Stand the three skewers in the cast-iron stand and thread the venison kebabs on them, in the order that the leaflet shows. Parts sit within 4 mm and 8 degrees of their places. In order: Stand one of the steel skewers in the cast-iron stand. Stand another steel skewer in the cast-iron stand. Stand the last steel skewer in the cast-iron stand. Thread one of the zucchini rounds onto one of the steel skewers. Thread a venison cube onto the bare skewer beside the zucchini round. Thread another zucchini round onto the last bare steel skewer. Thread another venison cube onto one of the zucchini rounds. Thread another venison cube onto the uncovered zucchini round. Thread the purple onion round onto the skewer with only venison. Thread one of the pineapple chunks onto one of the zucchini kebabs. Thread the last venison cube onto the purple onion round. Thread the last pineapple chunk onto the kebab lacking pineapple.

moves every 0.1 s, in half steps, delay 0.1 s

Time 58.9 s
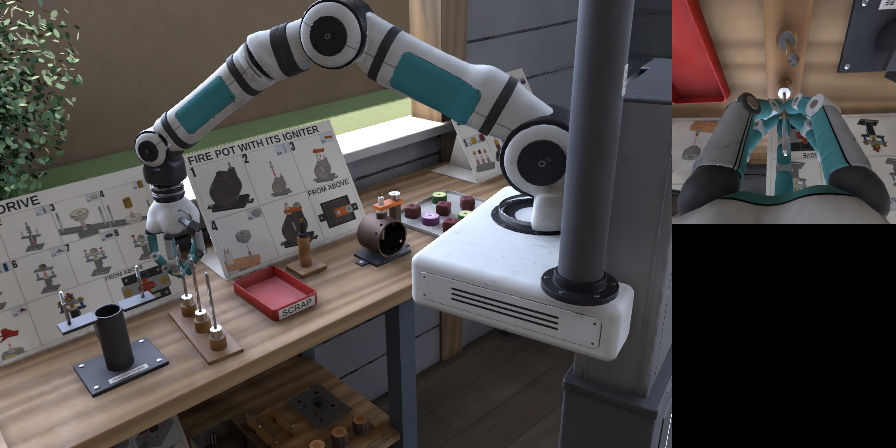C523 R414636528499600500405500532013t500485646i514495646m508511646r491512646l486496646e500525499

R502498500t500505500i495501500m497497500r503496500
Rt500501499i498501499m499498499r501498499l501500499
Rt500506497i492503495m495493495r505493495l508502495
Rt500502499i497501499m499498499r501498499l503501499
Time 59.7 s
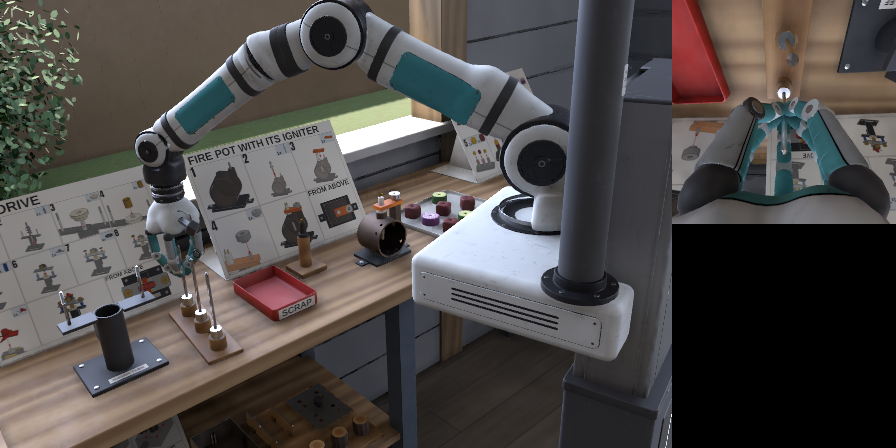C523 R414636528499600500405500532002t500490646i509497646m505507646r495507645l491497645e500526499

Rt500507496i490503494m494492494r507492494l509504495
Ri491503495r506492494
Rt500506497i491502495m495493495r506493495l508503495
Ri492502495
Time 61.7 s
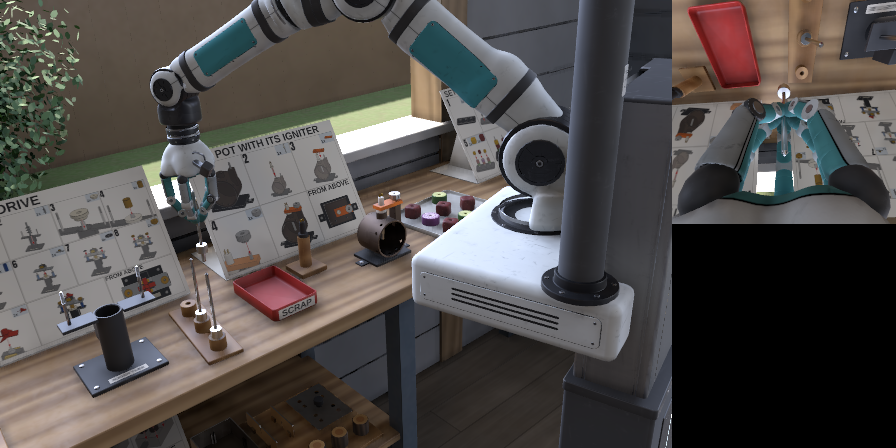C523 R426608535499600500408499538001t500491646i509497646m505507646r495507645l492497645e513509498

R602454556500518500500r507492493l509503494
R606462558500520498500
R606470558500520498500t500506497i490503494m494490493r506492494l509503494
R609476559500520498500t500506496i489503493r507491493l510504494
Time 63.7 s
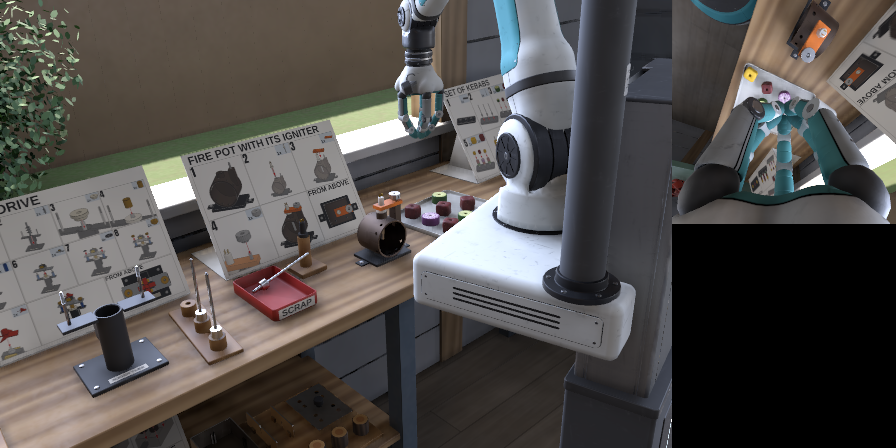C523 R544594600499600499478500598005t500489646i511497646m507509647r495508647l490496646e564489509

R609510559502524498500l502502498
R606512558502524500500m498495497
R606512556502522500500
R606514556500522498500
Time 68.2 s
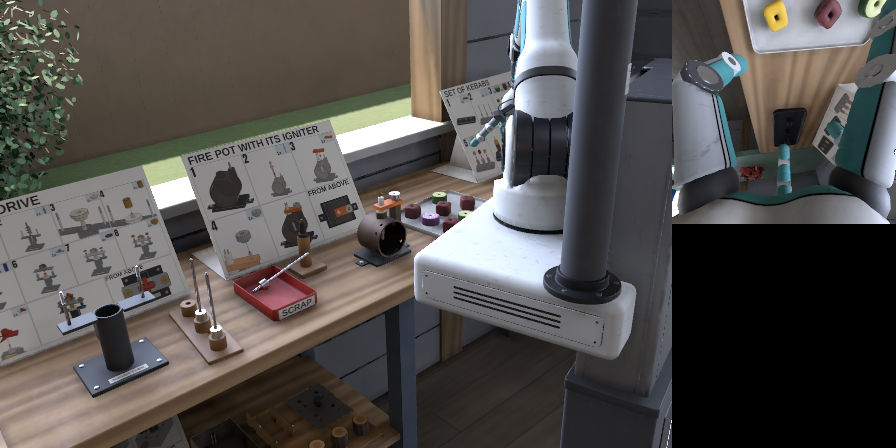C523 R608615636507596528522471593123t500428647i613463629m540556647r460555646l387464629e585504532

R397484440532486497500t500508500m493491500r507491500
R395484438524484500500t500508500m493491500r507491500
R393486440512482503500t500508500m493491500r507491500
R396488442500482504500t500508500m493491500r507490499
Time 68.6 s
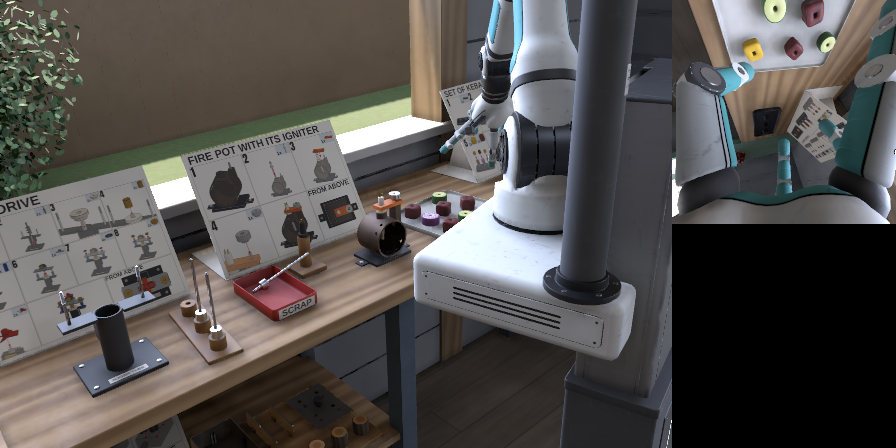C523 R585611624506587549511450586100t500437647i613463629m533545647r468545647l387464629e576491515

R396488444492482503500t500508500m493491496r507490495
R394488444488480503500t500509500m493490492r507490491
R394488444488478505500t500510500m494491489r506491489
R394490444492478505500t500511497m494491489r506492490
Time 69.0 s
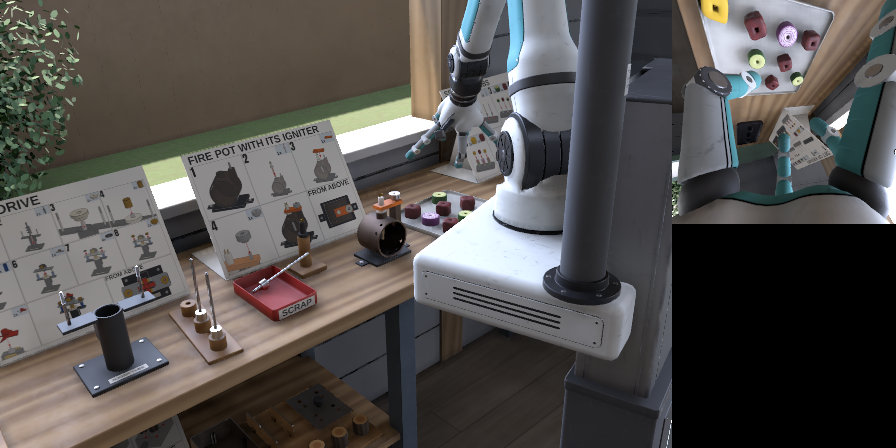C523 R562609611497588547500453588073t500447647i613463629m524534643r477532642l387464629e570487505

R394492442496478502500t500511493m494492493r506492494
R394492442500478502500t500511490m494492497r506492498
R394494444504476502500t500510489m494492499r506491500
R394496442506476501500t500510493m494491500r506491500
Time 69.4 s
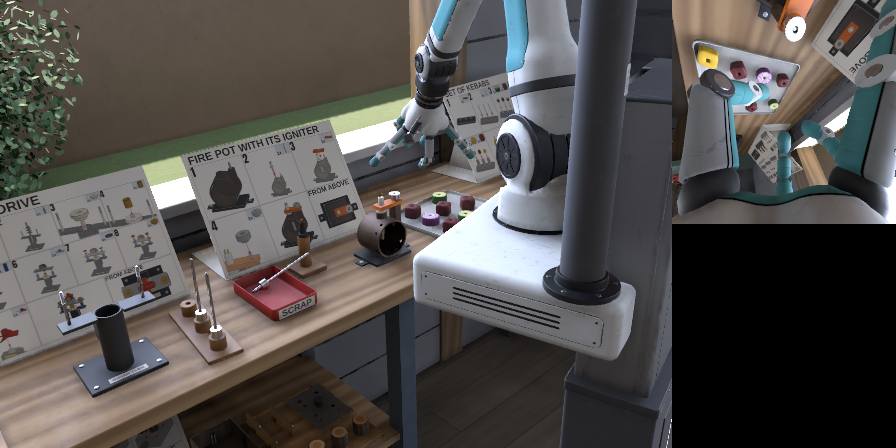C523 R538607599489589544486454588047t500462640i613463629m517523633r484522633l387464629e566485497

R394496442508478501500t500510496m497495500r503495500
R394500444504478498500t500508499m497495500r503496500
R392502445497476494500t500506499m498497499r502498499
R390504447489476489500t500505500
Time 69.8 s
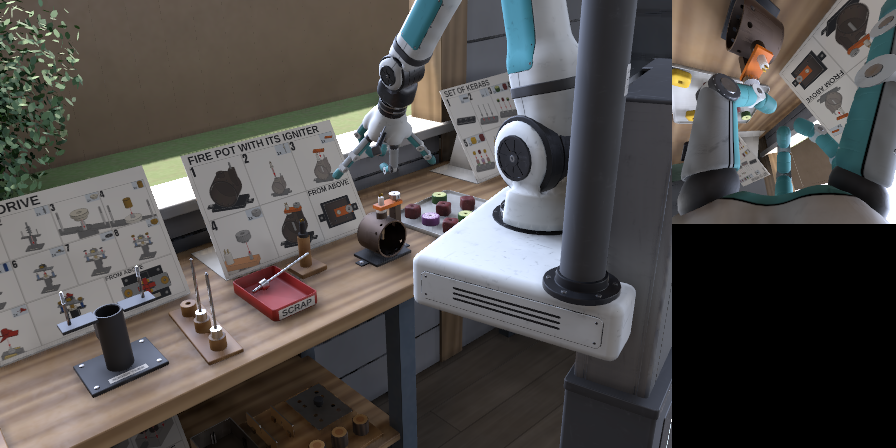C523 R514606586482587546471450582026t500474633i613463629m512516633r489515633l387464629e563484492

R392508447480478482500t500506500
R392514447477480474500t500505500
R392520447477480472500t500501500
R398532450479482470500t500502498i498501502m498498499r502498499l502500501
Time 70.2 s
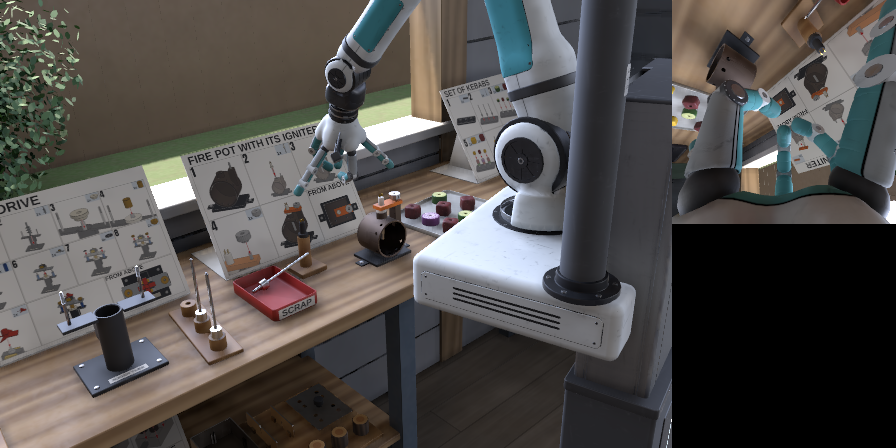C523 R490608574488594533452465580019t500481633i613463629m510514632r490513632l387464629e552486495

R409544455481484470500t500502500i499500500m499500500r500500501l500500499
R432550465483490476500t500502499i499500501m499500499r500499499l499500500
R457544476488494483500t500503498i497501503m499498498r501498498l501501502
R483524490495496490500t500500501i501500499m501500501r499501501l499500500
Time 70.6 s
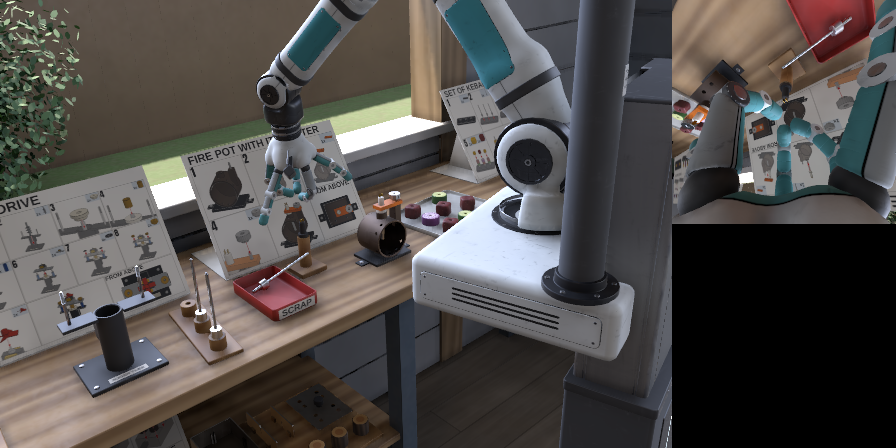C523 R470618564506598519438489577016t500483632i612464630m509513632r491513632l388464629e533496503

R498506498t500500501r499501501
hold
Ri502499498
Ri502499498
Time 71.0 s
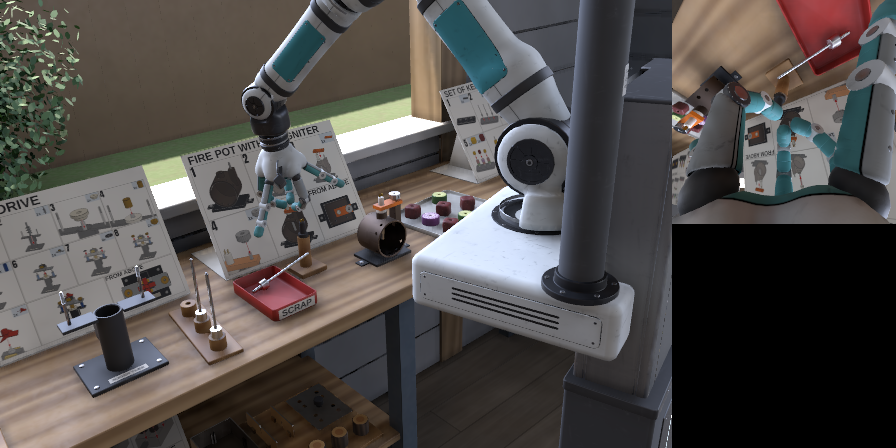C523 R468621562510598517436494576016t500483632i609465632m510513633r490513632l387464629e529499505

hold
R504498502i504499496
hold
R504498502
hold
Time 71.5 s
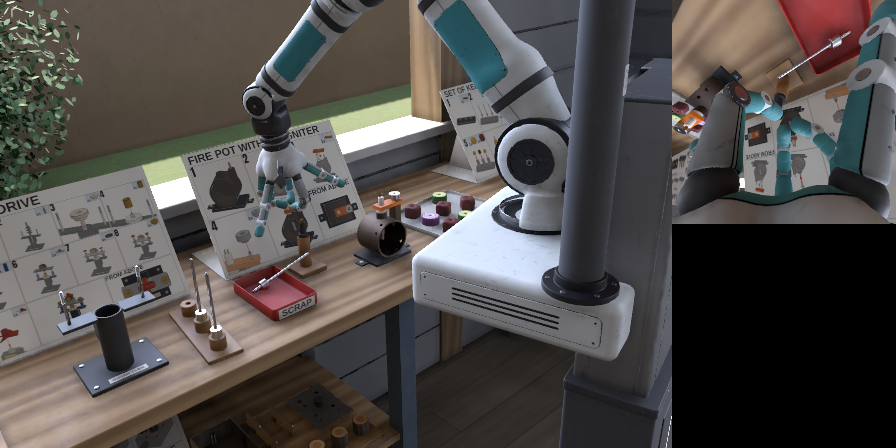C523 R468621563510598517436493576016t500483632i610464632m510513633r490513632l387464629e529499505

hold
hold
R493524491500502498500
R484550480499504494500
R479566476499504492500
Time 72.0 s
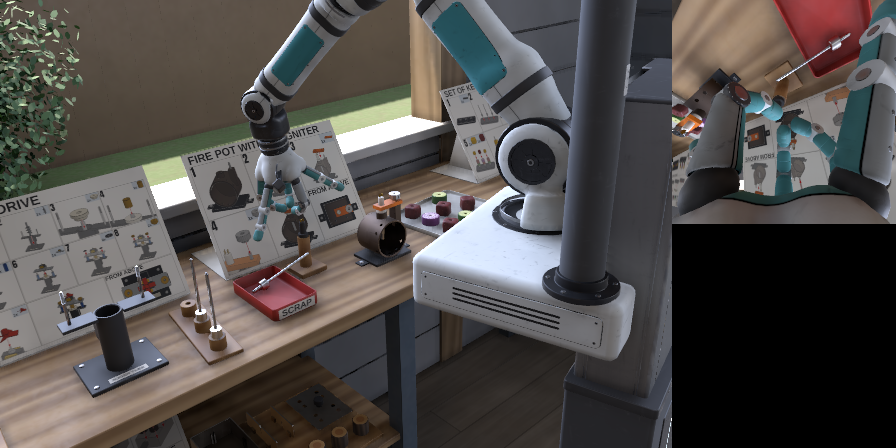C523 R467625561512598517437494577017t500483632i610465632m510513633r490513632l387464629e528500505

R484570482499504494500
R497568490
R504560500500500500500
R509554505500500500500
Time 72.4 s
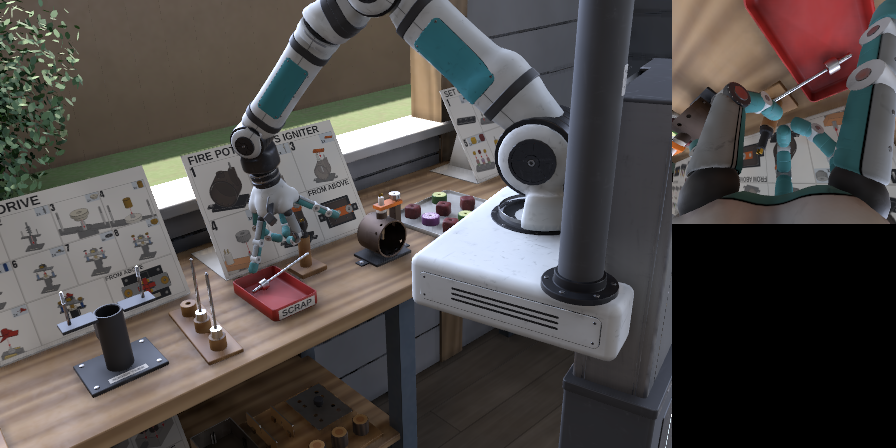C523 R464640558516597516438497579017t500483632i610465632m510513633r490513632l387464629e518509508

R509548507
R508528503
R504506502
hold
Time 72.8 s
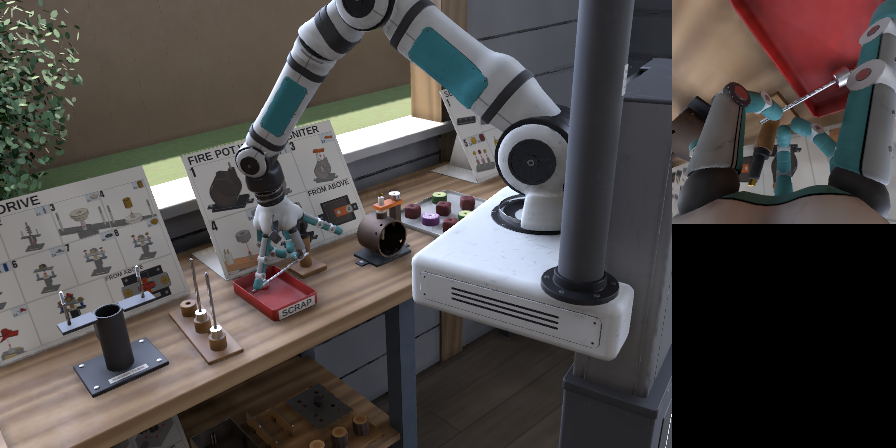C523 R465649559516597516438498579017t500483632i610465632m510513633r490513632l387464629e515514511

hold
R504512504
R507524507500498500500
R507526507
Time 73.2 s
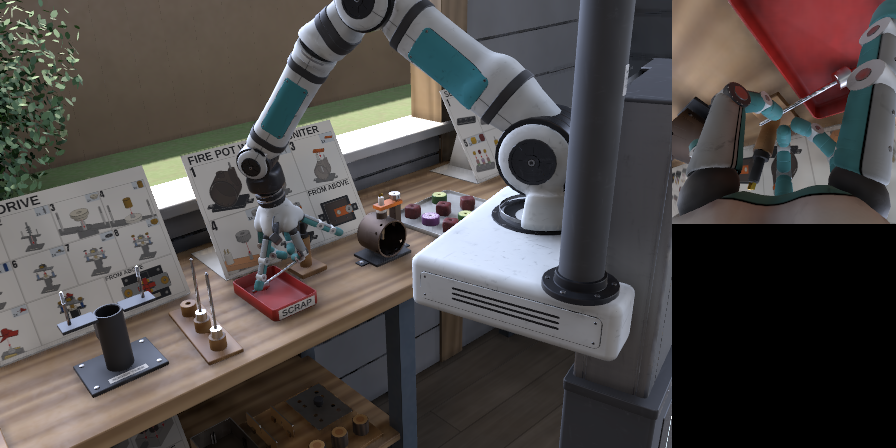C523 R466651560517597516438498579017t500483632i610465632m510513633r490513632l387464629e514515512

R505520508
R505512506
R504504502500498500500
hold
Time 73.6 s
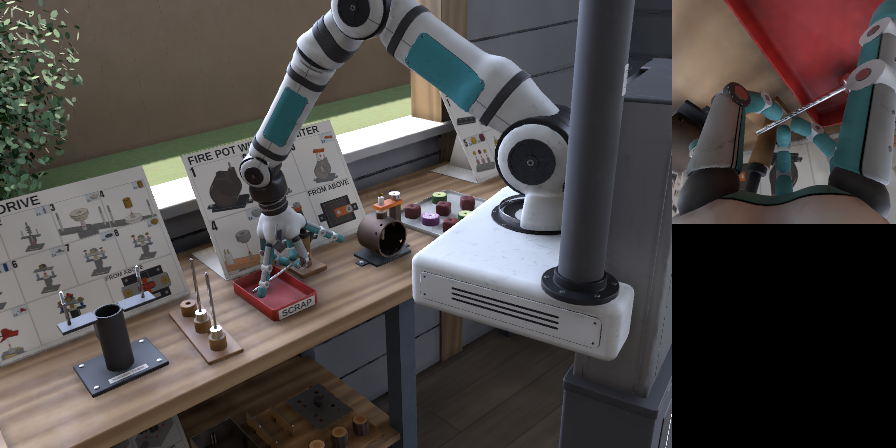C523 R466655561516597516437498578017t500483632i610465632m510513633r490513632l387464629e513517513

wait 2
R502500502
R502502502t500501500i503499497m499499500r501499500
Rt500505500m497496500r503496500
hold
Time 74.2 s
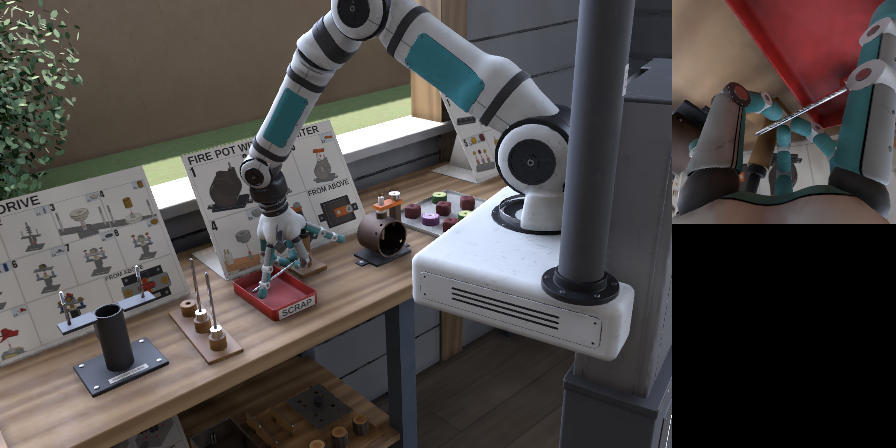C523 R466655561516597516437498577016t500484632i610465632m510513633r490513632l387464629e513518514

Rt500505500m497496500r503496500
Rt500505500m496496500r503496500
Rm496496500r503496500
Rt500499500m499500499r504495500
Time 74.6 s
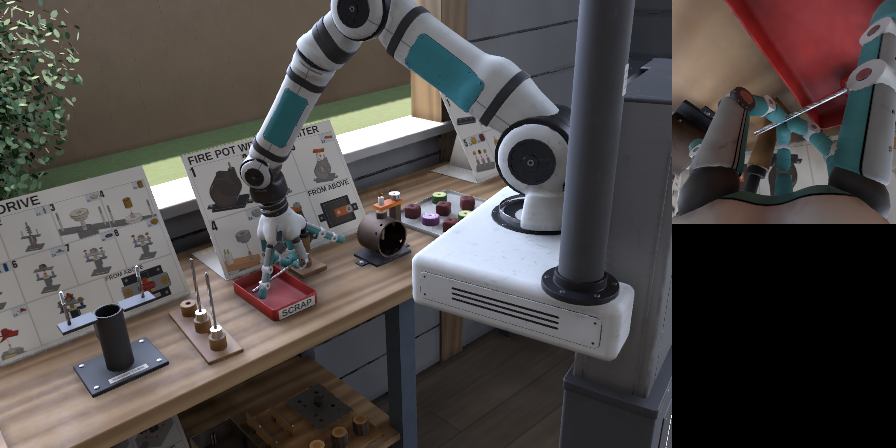C523 R466655561516597516437498577006t500489633i610464632m507509634r493509633l387464629e513518514

Rt500502498m498498497r502499498
Rt500504497i500499500m497497496r503498496l503501502
Rt500505497i497501503l506502505
Ri495502504m497496497r503498497l506502505
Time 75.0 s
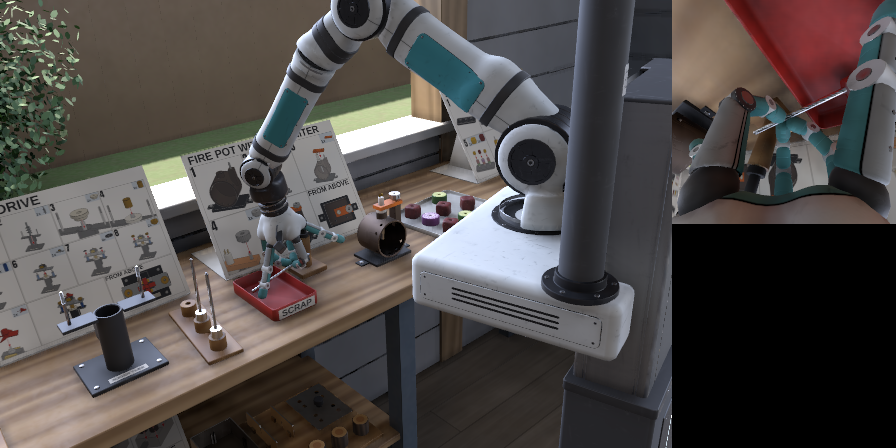C523 R466655561516597516437498578004t500490633i610464632m507508633r494507633l388464630e513518514

Ri495502504l506502505
Ri495501504l506502505
Ri494502504l506502505
Rl506502504
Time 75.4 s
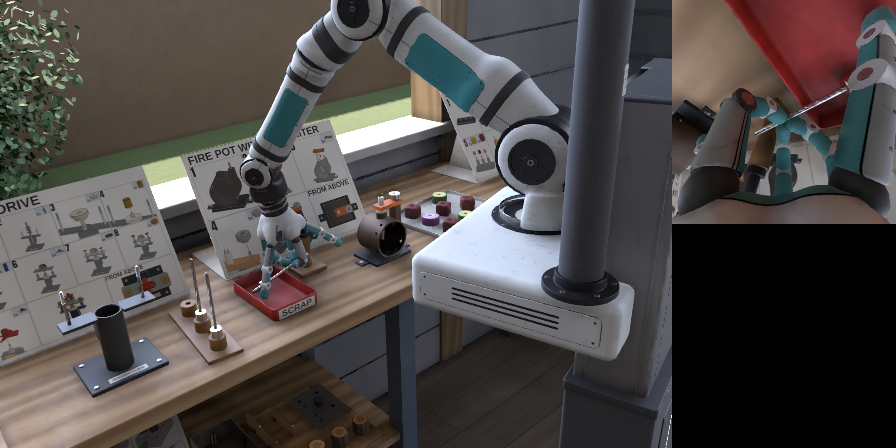C523 R466655561516597516437498577004t500491632i604466636m507508633r494507633l395466636e513518514

Ri498501502
Ri497501502m496496497
Rl504501502
R502492500i499500501l504501502
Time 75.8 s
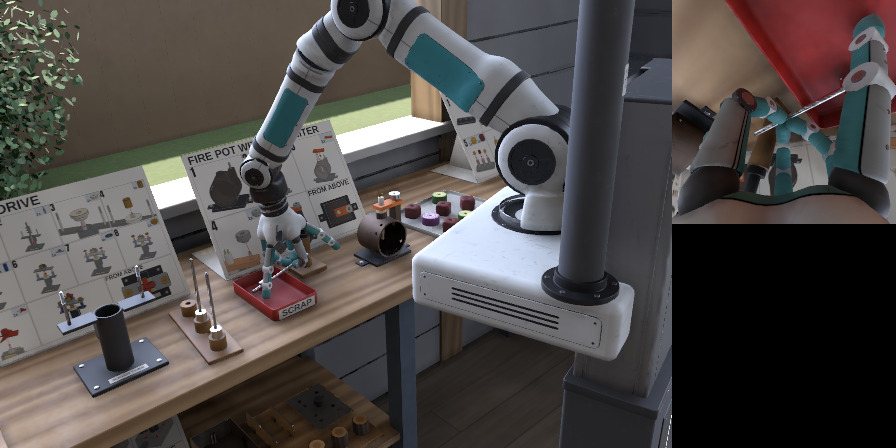C523 R466655561516597516437498578004t500491632i599468640m506508633r494507633l402468640e513518514

R500488498i499500500l504501502
R498482496m497496497
R493478495i501500499l502500501
R489472493i498501501
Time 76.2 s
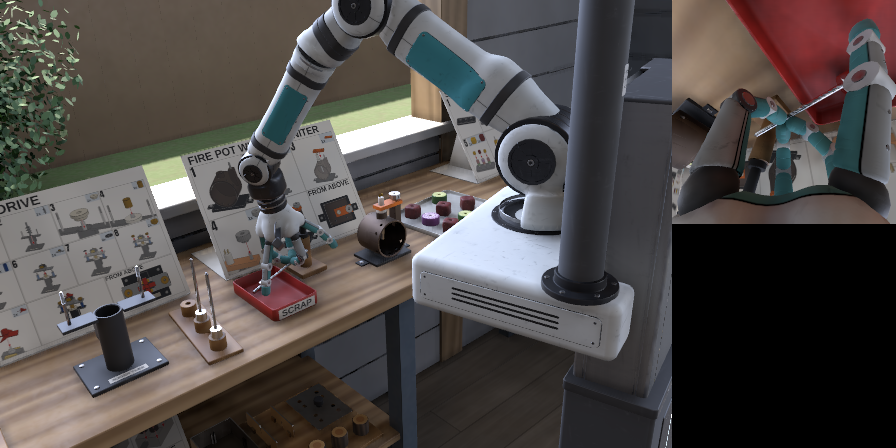C523 R465653560517597516437498578003t500491632i597468641m506508634r494507633l406470642e513517513

R487468491i497501502
R483466488
R478466486
R474466483
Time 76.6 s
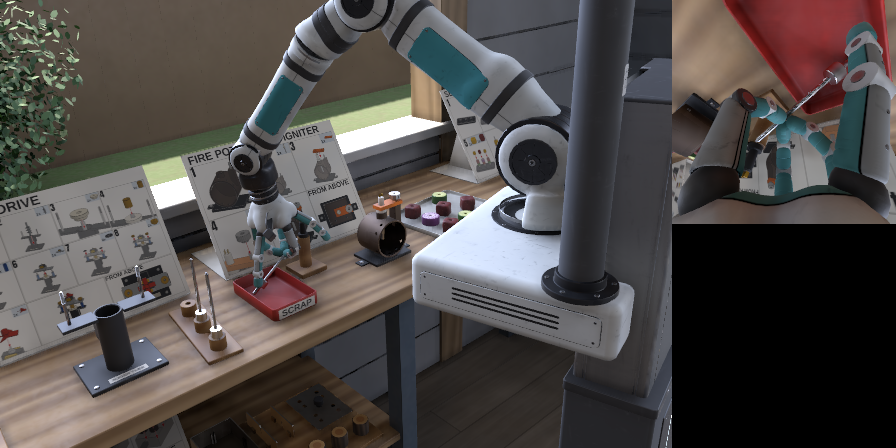C523 R461646558516597516437498577003t500491633i595469643m506508634r494507633l407469643e514514510

R470466479
R466470477
R464474478r503497498
R464480478
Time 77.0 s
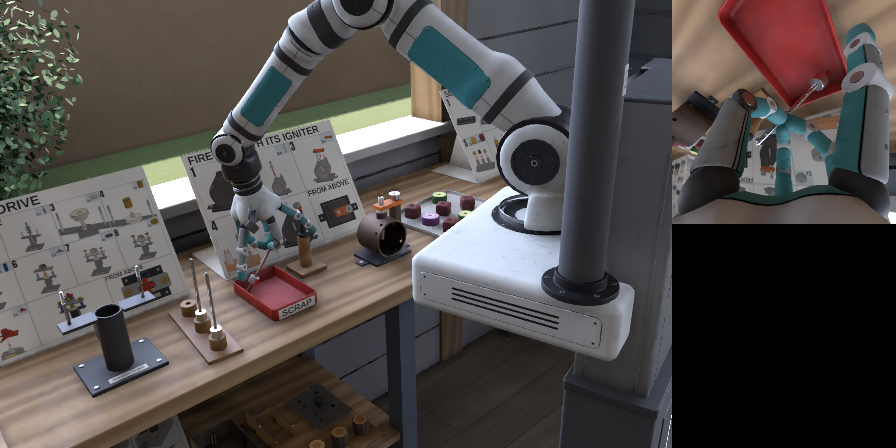C523 R454639553517597516437498578002t500491633i594469643m506506633r494507633l407469643e513513507

R468486477
R474490481
R480492486
R489482493500500502500
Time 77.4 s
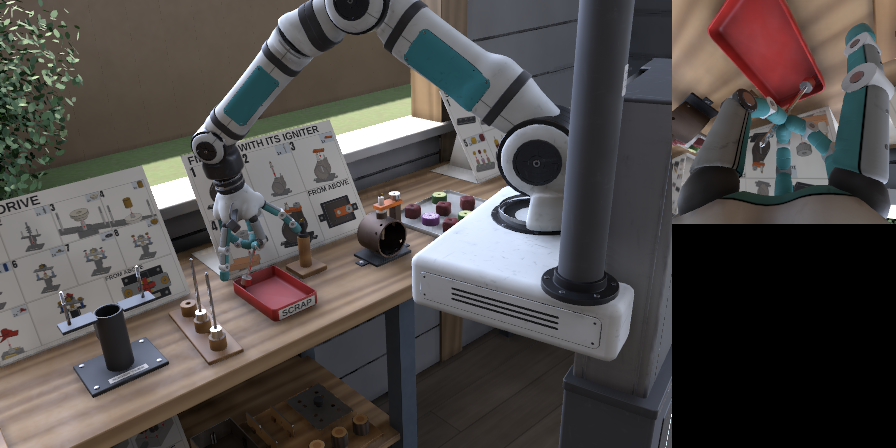C523 R447637549517597516437498578002t500491633i594469643m506506633r494507633l407469643e510514504

R498470498
R504466500
R504472500
R502482502
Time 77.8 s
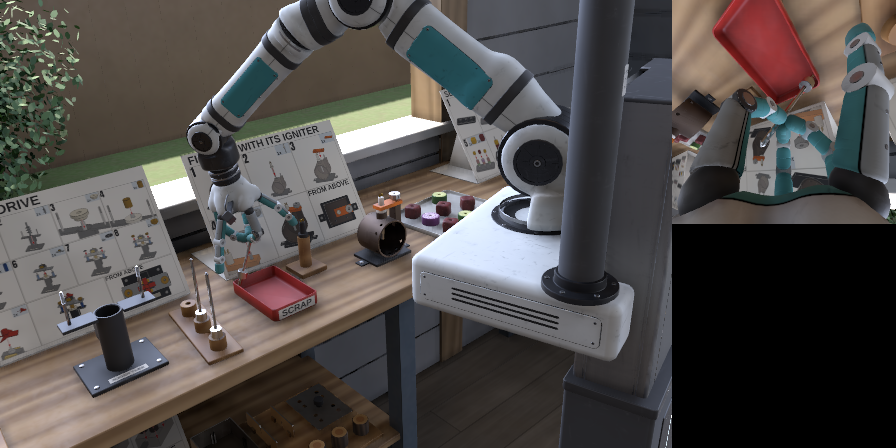C523 R446631548516597516437497577002t500491633i594469643m506506633r494507633l407469643e511512503

hold
hold
hold
R502480500502496498500
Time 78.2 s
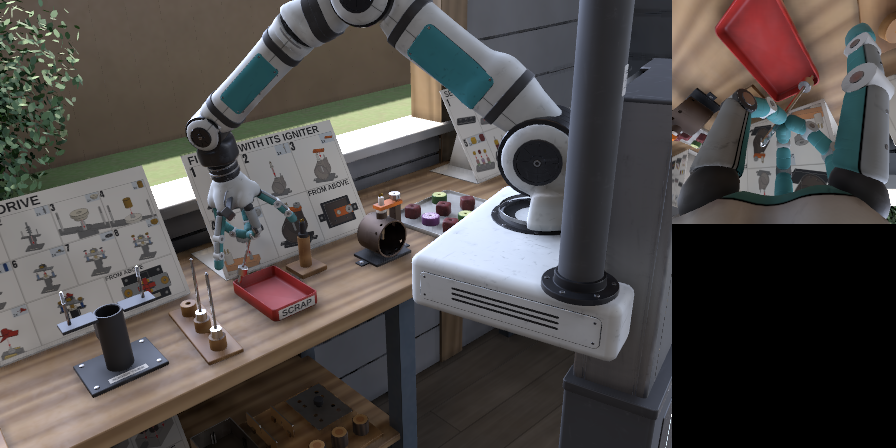C523 R446630548516597516437497577002t500491633i594469643m506506633r494507633l407469643e512511502

R504462500503490494500
R506450497503484492500
R510448497503482490500
R514450499505482489500
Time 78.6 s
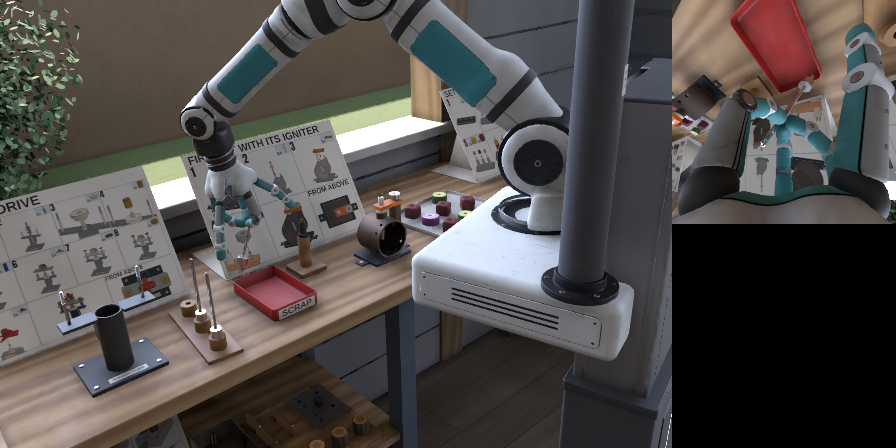C523 R446622548519596520430499571002t500491633i594469643m506506633r494507633l407469643e514509501

R516452496505480489500
R518454496505480487500
R518456496505480487500
R520458496505480487500
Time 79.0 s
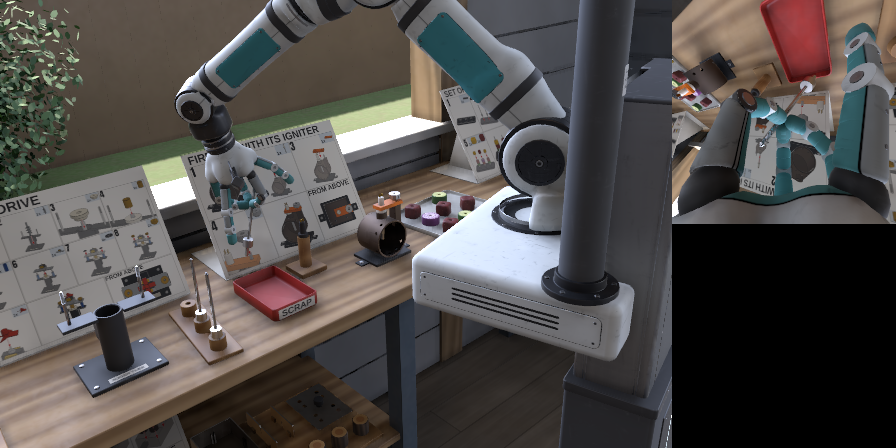C523 R449612548524593527420503560002t500491633i594469643m506506633r494507633l407469643e517505497

R520456496507480487500
R520456496507480489500
R520456496505480489500
R520456498505482487500
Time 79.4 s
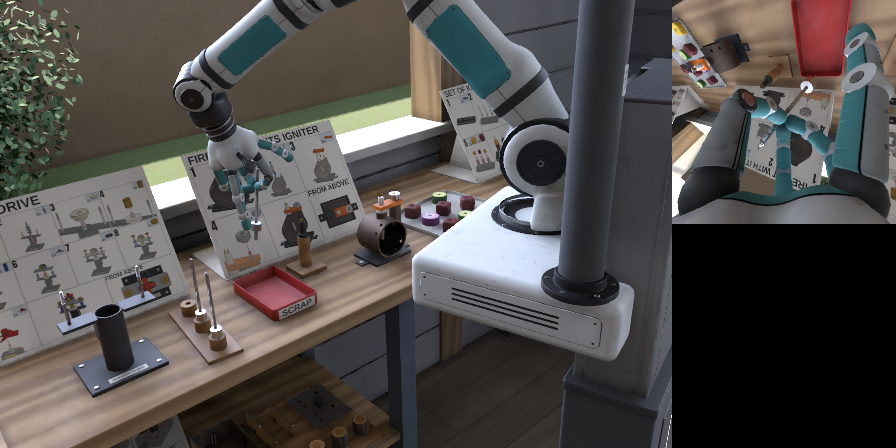C523 R453603547527590535412508547002t500491633i594469643m506506633r494507633l407469643e521500494

R518456496505482487500
R518460496505482489500
R516466496503484492500
R510478499501490494500
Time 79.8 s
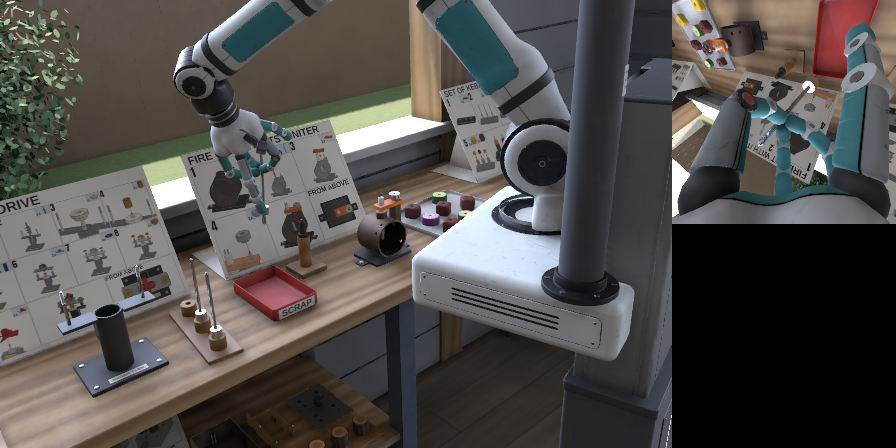C523 R457594546529586542407514535002t500491633i594469643m506506633r494507633l407469643e525497490

hold
hold
hold
R504498500
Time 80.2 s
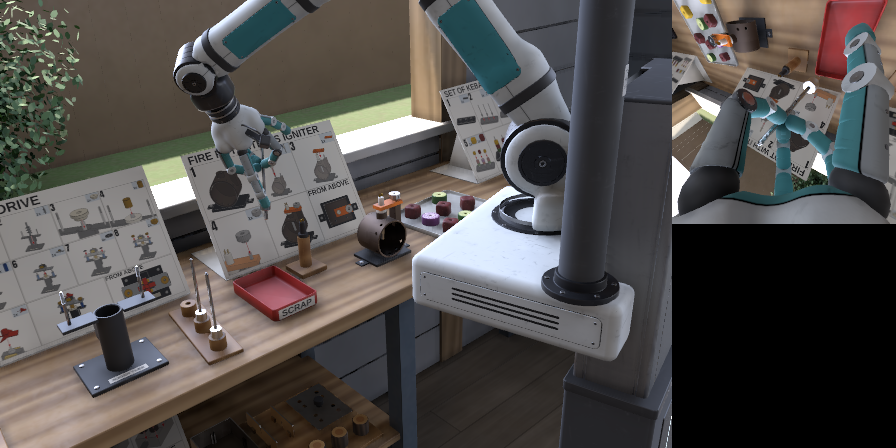C523 R457592546530585543407516532002t500491633i594469643m506506633r494507633l407469643e526496490

B500493500
B501481500
B502468500
B503457499
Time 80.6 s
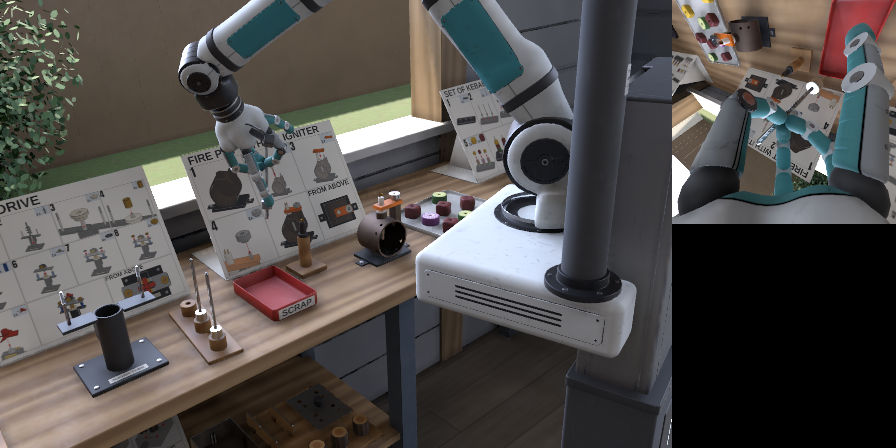C523 R460592550530585544407516532002t500491633i594469643m507506633r494507633l407469643e529496493

B504448499
B504442500
B504440500
B504440499
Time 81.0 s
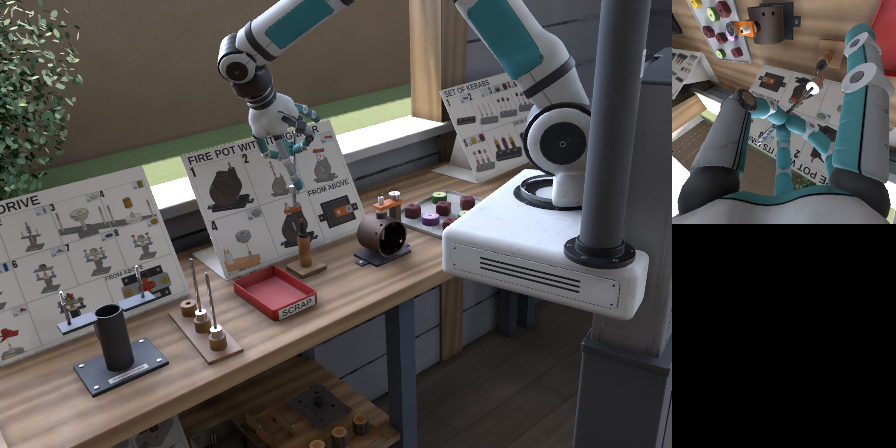C523 R474592571530585543407516532002t500491633i594469643m507506633r494507633l407469643e541496511

B504442499
B504448500
B503457500
B502468500
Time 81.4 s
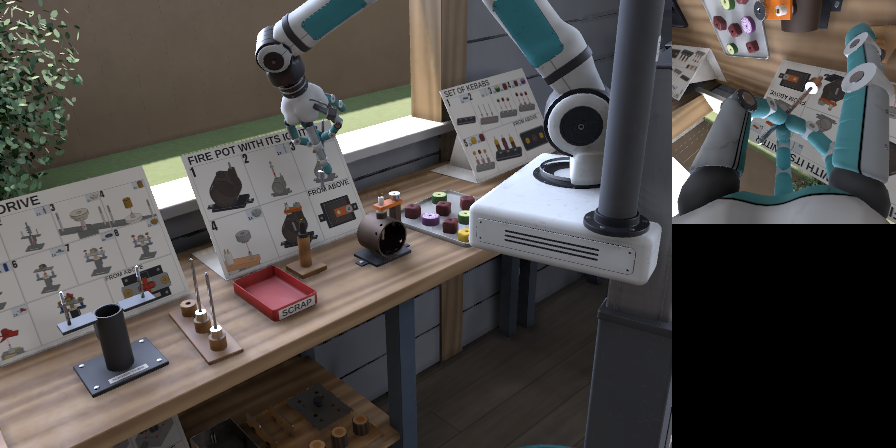C523 R488592591530585543407516532002t500491633i594469643m507506633r494507633l407469643e555496532

B502480500
B501492500
hold
hold
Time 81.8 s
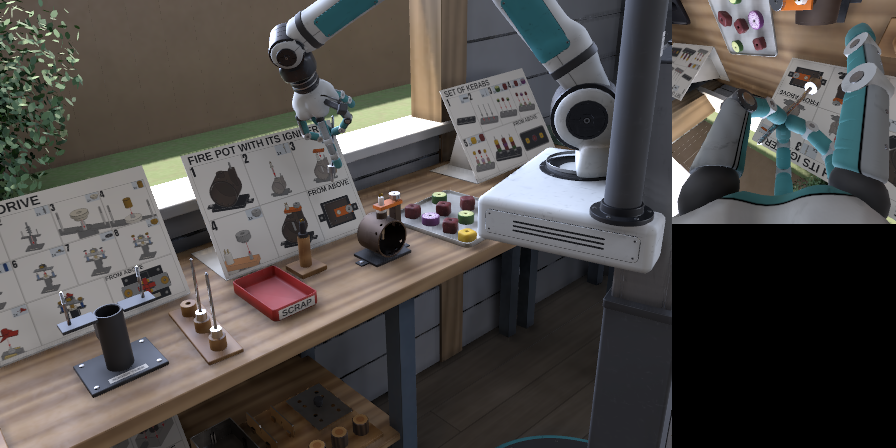C523 R492592598530585543407516532002t500491633i594469643m507506633r494507633l407469643e560496540

hold
hold
R509498505
R523498514500502500500
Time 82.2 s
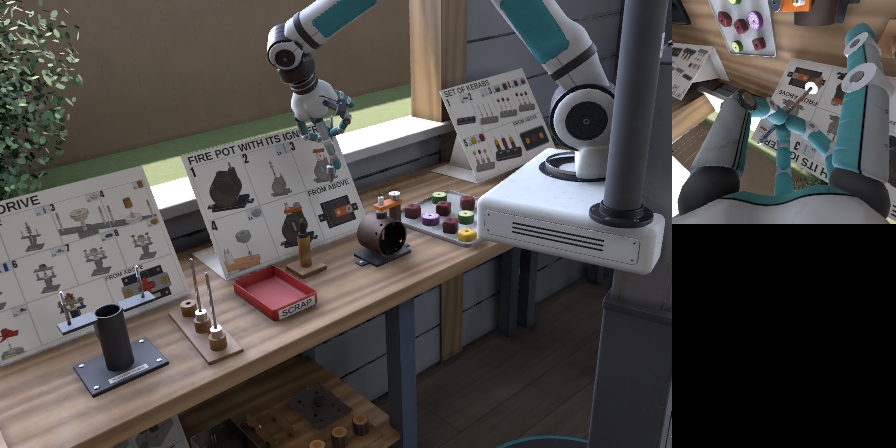C523 R491592597530585543407516532002t500491633i594469643m507506633r494507633l407469643e560496540

R545496524
R566496540502504498500
R583496550502506498500
R592496555502508498500
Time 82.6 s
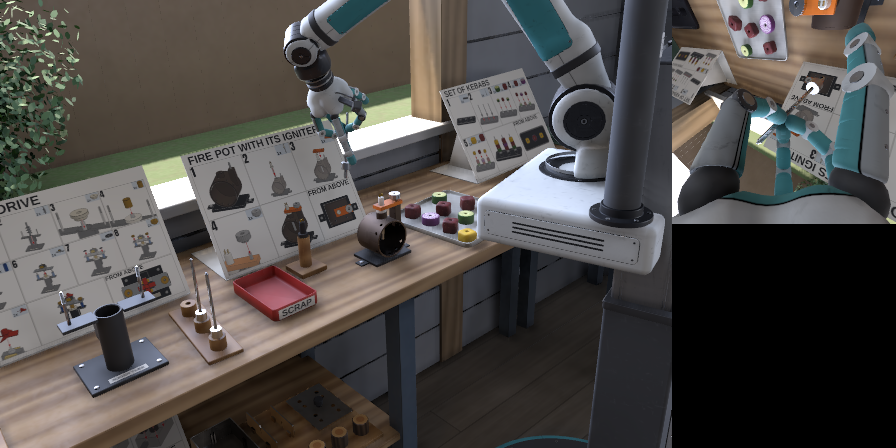C523 R502592604532584543408517535002t500491633i594469643m507506633r494507633l407469643e565493541

R596496557504508498500
R598498556504508496500
R596498557502506496500
R596498559502506496500
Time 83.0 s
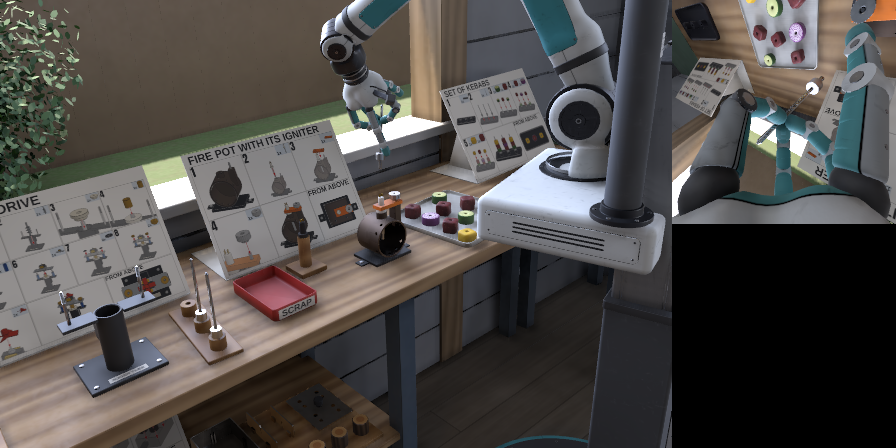C523 R523592616536583542410518540002t500491633i594469643m507506633r494507633l407469643e575489543

R598500558504508498500
R598502558504508498500
R598504556504508496500
R598504558504506496500
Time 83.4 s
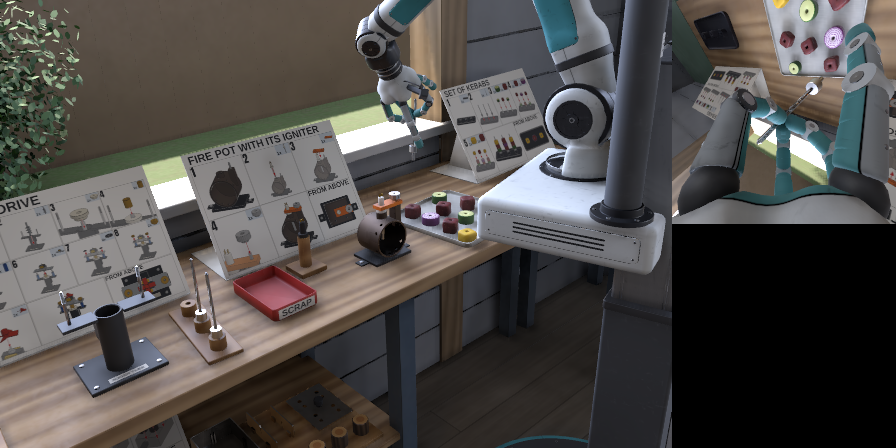C523 R545593629540582542413519545002t500491633i594469643m507506633r494507633l407469643e583487545

R599506560504506496500
R601508560504508496500
R600508558504508498500
R600508558504508498500
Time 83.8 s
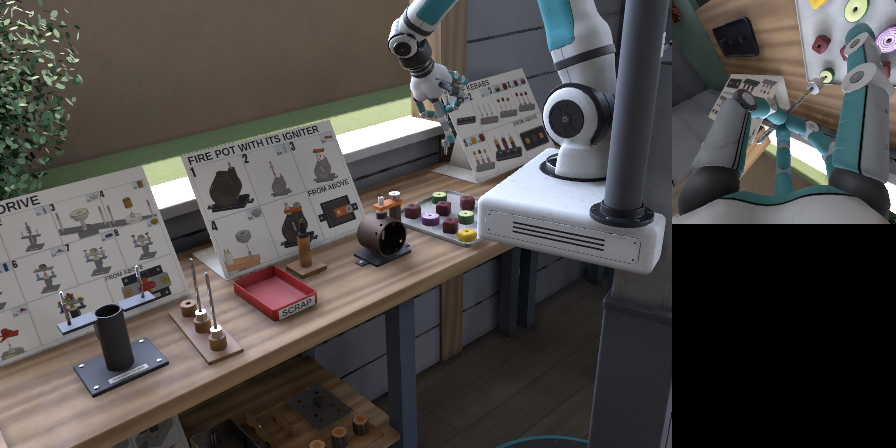C523 R567595642544580541416521550002t500491633i594469643m507506633r494507633l407469643e588487549

R600508558504508496500
R599510560504506496500
R599510560504506496500
R601512560504508496500
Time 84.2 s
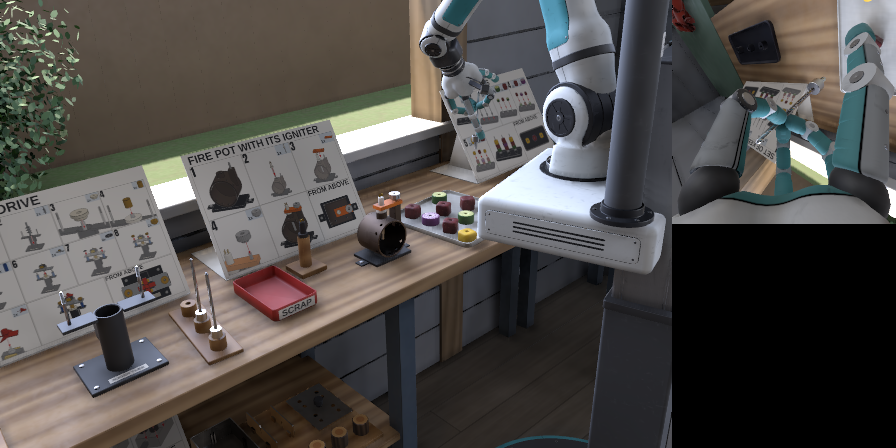C523 R589597656548578540419522555002t500491633i594469643m507506633r494507633l407469643e592488555

R599514560504508498500
R599516560504506498500
R598518558504506496500
R598520558504508496500
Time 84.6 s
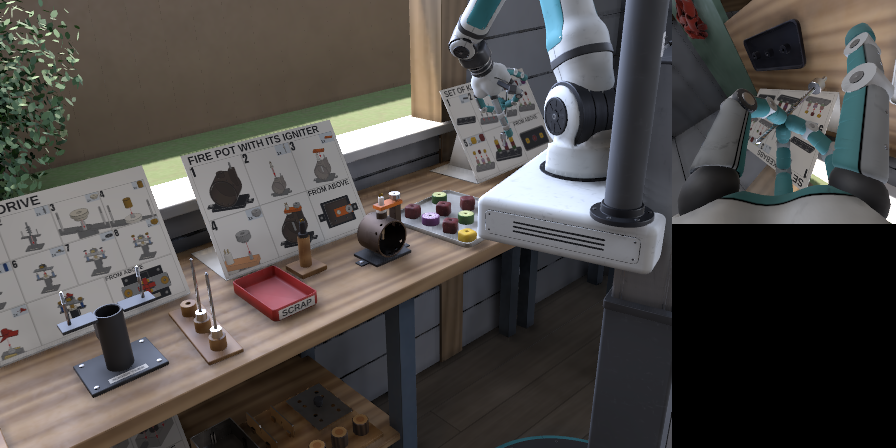C523 R611601669552576538423523560002t500491633i594469643m507506633r494507633l407469643e596491564

R596522559504508496500
R596522559504506496500
R596524559504506498500
R596524559504508498500
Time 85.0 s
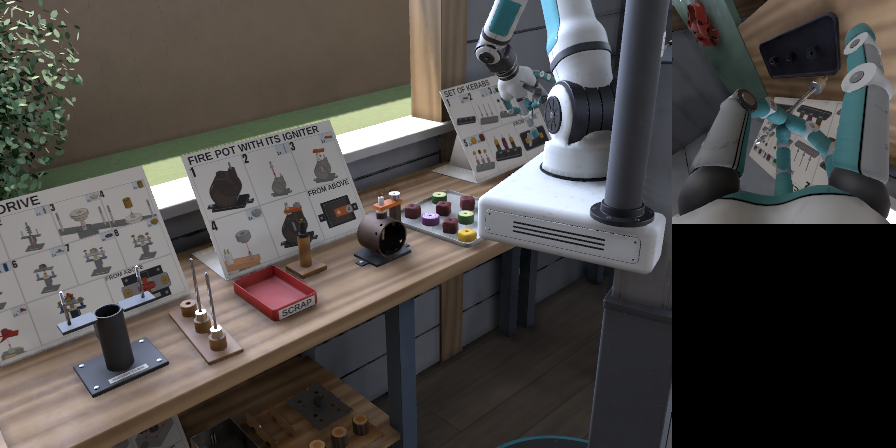C523 R633606682556574536427524565002t500491633i594469643m507506633r494507633l407469643e602498576

R594524559504508496500
R594524559506506495500
R594524557506506495500
R594526557504506496500
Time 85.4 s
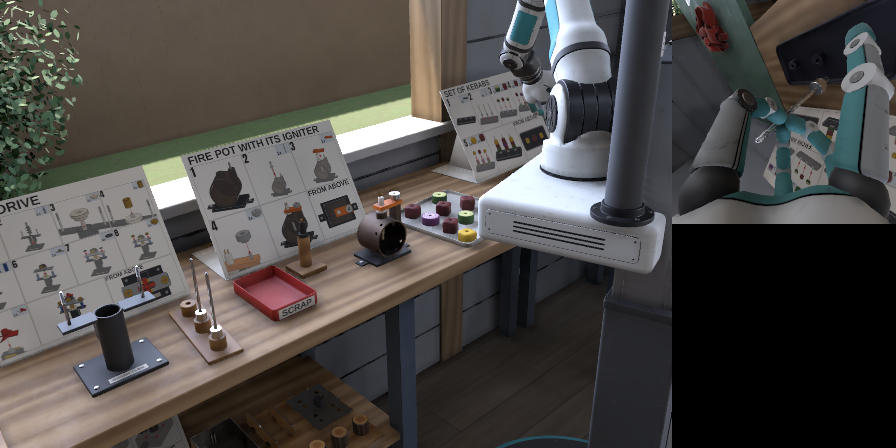C523 R654612695560572535432524569002t500491633i594469643m507506633r494507633l407469643e610508588

R592530557504506498500
R584530552504506498500
R571526543504506498500
R556522533504504498500
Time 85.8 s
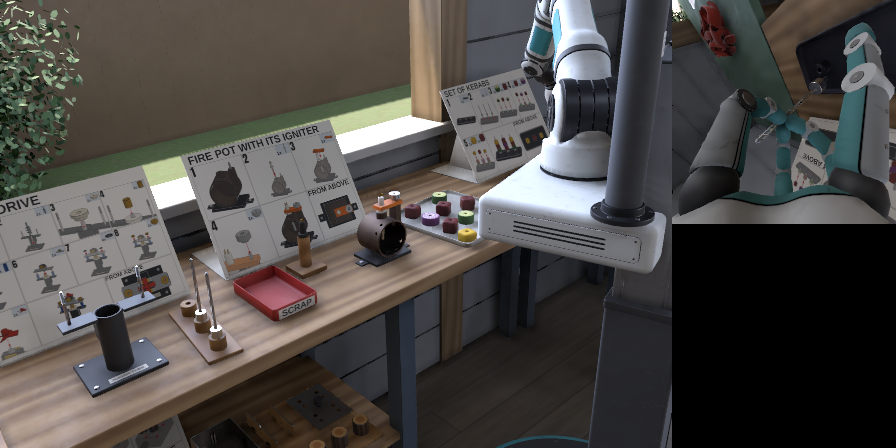C523 R674619707563571532436524573002t500491633i594469643m507506633r494507633l407469643e618522598

R541516524504502498500
R519508512
hold
R498496498
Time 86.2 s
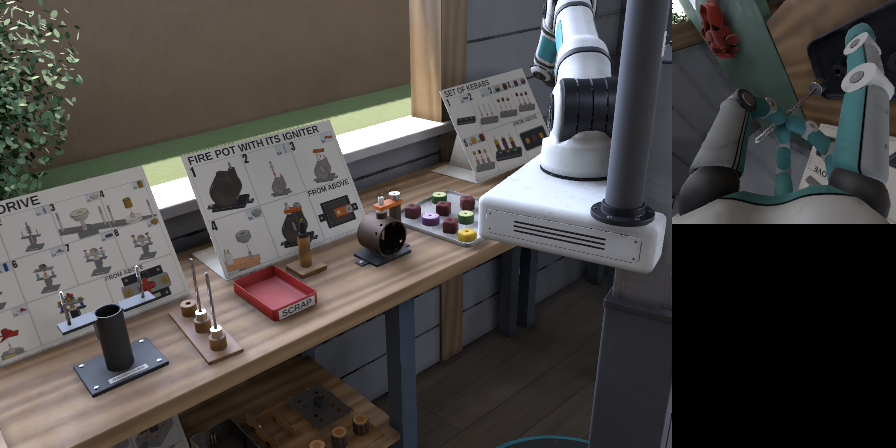C523 R682622712564569532437524574002t500491633i594469643m507506633r494507633l407469643e623531603

hold
hold
hold
hold
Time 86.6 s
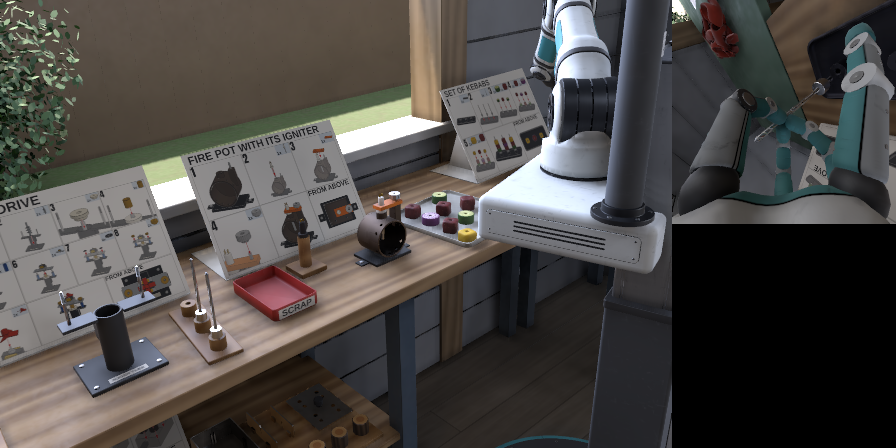C523 R681622712564569533437524574002t500491632i594469643m507506633r494507633l407469643e623531603

R498496496
hold
hold
hold
